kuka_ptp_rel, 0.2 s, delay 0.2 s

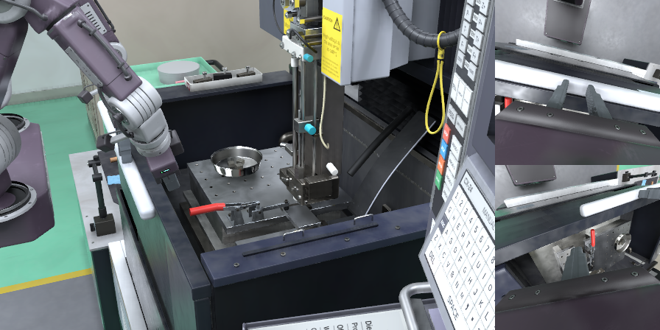R joints 24 15 129 50 45 -64, 385 -180 1214, 27 47 -84, -8 88 47, 0. L joints 0 24 131 0 25 0, 343 187 1124, 0 0 -100, 0 100 0, 38. Torso joints 883. Camera 184 -1261 1780, 28 85 -44, 94 -33 -3

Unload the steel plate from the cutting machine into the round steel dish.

R: PTP_REL {A1 -0.08, A2 -0.39, A3 -0.40, A4 -0.62, A5 0.49, A6 0.95}
L: PTP_REL {A1 0.12, A2 -0.35, A3 -0.33, A4 0.02, A5 0.71, A6 -0.15}
L: GRIP(37.8)
SET_torso({t1 -18.8})
